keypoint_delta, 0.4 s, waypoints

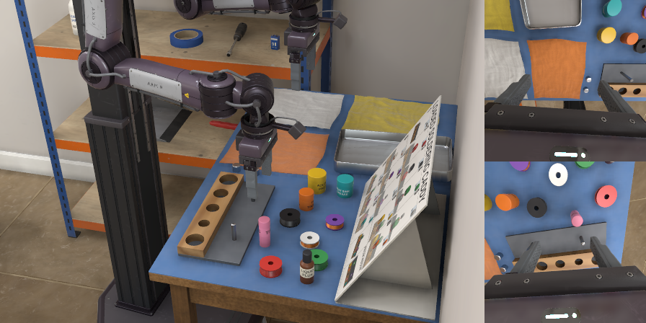R 2 826 1216, 0 100 1, -35 0 -94, 80. L 119 731 1530, 0 100 0, -37 0 -93, 110. Base. Camera 1755, -2 54 84, 100 4 0

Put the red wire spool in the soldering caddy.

R510519434500500490502499506 L500500500 B500500500
